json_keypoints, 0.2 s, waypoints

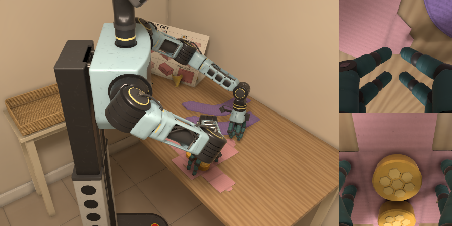R 346 71 14, 0 0 -100, -82 -57 0, 111, tips 18 -63 131, 19 64 131, -19 64 131, -19 -63 131. L 512 209 48, -1 -22 -98, 57 80 -18, 9, tips 19 13 131, 19 -12 130, -19 -12 130, -19 12 130. Base. Camera 140 -906 1032, 4 79 -61, 100 -4 3
{"right": {"points": [346.4, 70.5, 133.5, 400.3, 108.0, 13.5, 292.3, 33.3, 13.5], "thumb": [18.5, -63.4, 130.7], "index": [18.6, 64.1, 131.1], "middle": [-18.6, 63.9, 131.0], "ring": [-18.6, -63.5, 131.1]}, "left": {"points": [512.8, 235.5, 165.2, 520.2, 221.2, 45.4, 503.6, 197.6, 50.8], "thumb": [18.8, 13.4, 130.6], "index": [18.6, -12.1, 130.2], "middle": [-18.6, -12.4, 130.4], "ring": [-18.6, 12.4, 130.5]}, "base": [0.0, 0.0, 0.000]}

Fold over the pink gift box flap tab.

{"right": {"points": [345.7, 70.0, 127.5, 398.0, 106.6, 7.2, 292.2, 33.3, 7.8], "thumb": [18.1, -62.6, 131.2], "index": [18.6, 62.5, 131.8], "middle": [-18.6, 62.0, 131.7], "ring": [-18.6, -63.2, 130.8]}, "left": {"points": [527.5, 238.3, 151.3, 536.5, 225.7, 31.3, 518.6, 200.2, 36.8], "thumb": [18.8, 14.1, 130.7], "index": [18.6, -13.6, 130.7], "middle": [-18.6, -13.6, 130.8], "ring": [-18.6, 13.6, 130.9]}, "base": [0.0, -0.1, 0.000]}
